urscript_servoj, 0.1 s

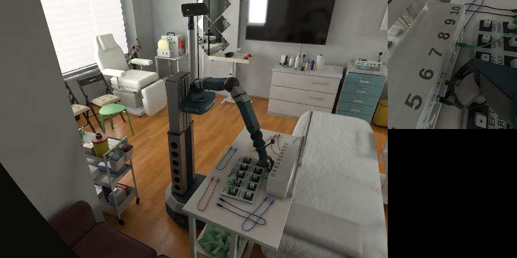R joints 25 68 79 5 92, 686 -258 898, 61 38 -70, -10 -83 -54, 0, tips 18 37 105, 18 59 108, 6 45 63. Torso joints 798. Base. Camera 769 -1612 1915, -37 79 -49, 91 41 -3
servoj([0.4394, 1.1843, 1.3829, 0.0854, 1.5989])
rq_move(255)
set_thumb([0.018, 0.037, 0.105])
set_index([0.018, 0.059, 0.108])
set_middle([0.006, 0.045, 0.063])
set_torso([0.798])
set_base([0.000, 0.000, 0.0000])

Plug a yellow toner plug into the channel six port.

servoj([0.4410, 1.1752, 1.3997, 0.0789, 1.5948])
set_thumb([0.020, 0.042, 0.103])
set_index([0.019, 0.053, 0.105])
set_base([0.000, 0.000, -0.0003])
